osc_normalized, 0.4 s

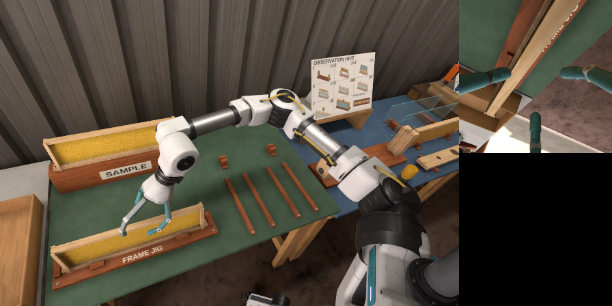R 649 41 193, 31 41 -86, -74 68 5, 70, tips 0 -41 200, 36 21 200, -35 20 200. Base. Camera 319 279 901, 21 -66 -73, -92 -39 9

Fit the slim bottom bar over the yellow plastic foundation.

[-0.125, 0.050, 0.213, 0.000, 0.000, 0.000, 0.20, 0.000, 0.000, 0.000, 0.000, 0.000, 0.000, 0.000, 0.000, 0.000, 0.000, 0.000, 0.000]
